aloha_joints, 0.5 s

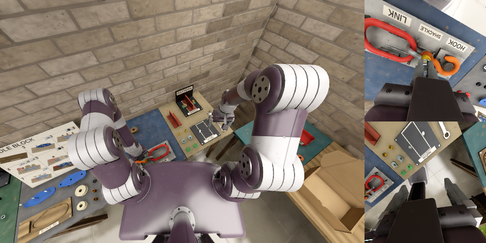R joints 4 2 30 115 0 33 -4, 357 -210 286, 0 0 -100, 0 -100 0, 94. L joints 20 26 55 114 -1 -15 -158, 241 253 82, -1 0 -100, -66 75 0, 13. Torso joints 870. Base. Camera 12 -2 882, 53 -1 -85, -2 -100 0
[0.348, 0.450, 0.967, 1.995, -0.009, -0.265, -2.759, 0.13, 0.070, 0.036, 0.522, 2.007, 0.002, 0.577, -0.072, 1.00, 0.870, 0.000, 0.000, 0.000]

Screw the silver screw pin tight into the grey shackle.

[0.357, 0.455, 0.965, 1.994, 0.011, -0.262, -2.355, 0.07, 0.069, 0.038, 0.521, 2.005, 0.002, 0.578, -0.071, 1.00, 0.870, 0.000, 0.000, 0.000]
